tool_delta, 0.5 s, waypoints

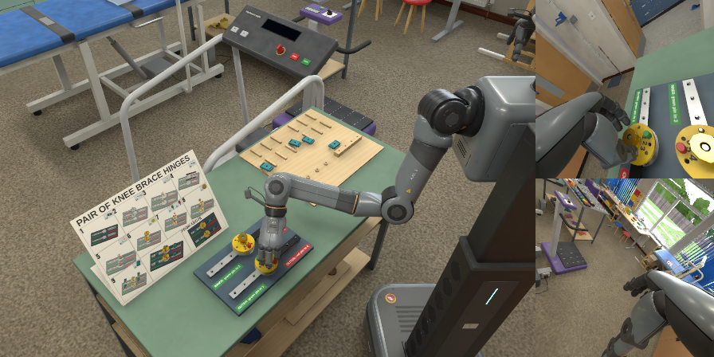R 821 666 1302, 1 100 0, 34 0 94, 96, tips 17 -13 122, 29 106 123, 6 107 125, -18 107 121. L 0 1053 752, 0 100 0, 13 0 99, 35, tips 17 -21 123, 26 -73 125, 6 -73 124, -13 -40 67. Base. Camera 1142, 0 70 72, 100 0 0

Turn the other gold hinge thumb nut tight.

R500500500500500500500 L499501502501499484501t500499500i500501500m500500500r500500500 B500500500
